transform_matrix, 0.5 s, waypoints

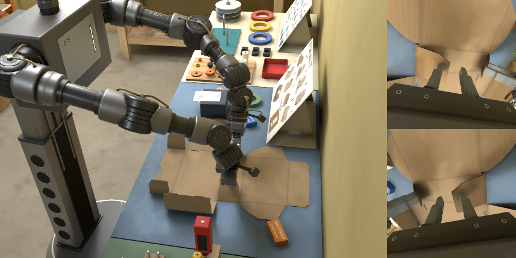R 663 -56 62, -6 45 -89, 11 -88 -46, 36. L 647 74 62, 6 -46 -89, 11 -88 46, 36. Base. Camera 939 -1105 1103, -29 74 -61, 95 32 -6
right matrix: 0.993 0.106 -0.056 0.663 0.120 -0.882 0.455 -0.056 -0.001 -0.458 -0.889 0.062; gripper: 0.036
left matrix: 0.993 0.106 0.059 0.647 0.121 -0.880 -0.459 0.074 0.003 0.463 -0.886 0.062; gripper: 0.036
base: 0.000 0.000 0.000

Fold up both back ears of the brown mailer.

right matrix: 0.994 0.096 -0.049 0.661 0.108 -0.875 0.472 -0.036 0.002 -0.474 -0.880 0.052
left matrix: 0.993 0.107 0.058 0.650 0.122 -0.872 -0.475 0.055 0.000 0.478 -0.878 0.053
